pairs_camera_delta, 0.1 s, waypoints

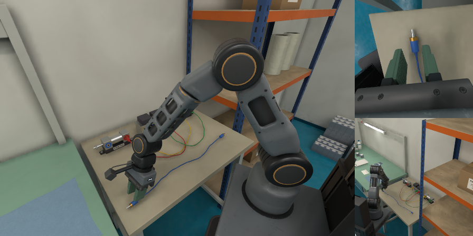R -141 254 598, -25 93 27, -71 -37 61, 28. Base. Camera 1383, -1 -85 -53

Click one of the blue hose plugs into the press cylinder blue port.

position x=-6 y=+27 z=+14 rotation rx=+0.0 ry=+0.6 rz=+0.4 | base forward=+0 left=+0 turn_left=+0.0
